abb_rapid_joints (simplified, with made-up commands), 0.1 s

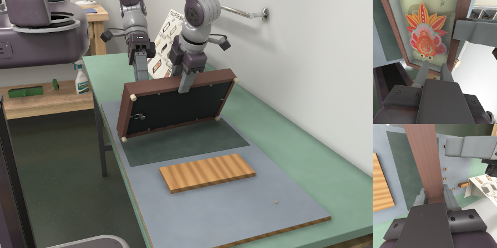R joints 1 35 30 105 61 31 110, 371 -96 202, -9 45 -89, -16 87 46, 42. L joints -20 4 85 82 92 42 -71, 278 -47 197, -8 -68 -73, 0 -73 68, 32. Torso joints 831. Base. Camera 83 -977 524, 30 85 -44, 94 -33 0
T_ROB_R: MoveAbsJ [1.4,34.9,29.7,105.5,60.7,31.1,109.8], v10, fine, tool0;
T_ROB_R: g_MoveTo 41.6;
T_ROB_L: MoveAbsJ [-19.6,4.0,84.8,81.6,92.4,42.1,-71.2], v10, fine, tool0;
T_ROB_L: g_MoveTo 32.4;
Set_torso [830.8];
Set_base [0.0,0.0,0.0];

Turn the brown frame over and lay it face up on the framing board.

T_ROB_R: MoveAbsJ [7.3,38.0,35.8,101.2,72.8,38.8,98.7], v300, fine, tool0;
T_ROB_R: g_MoveTo 31.6;
T_ROB_L: MoveAbsJ [-19.6,4.0,84.9,81.6,92.5,42.1,-71.3], v10, fine, tool0;
Set_base [0.0,-0.1,0.0];
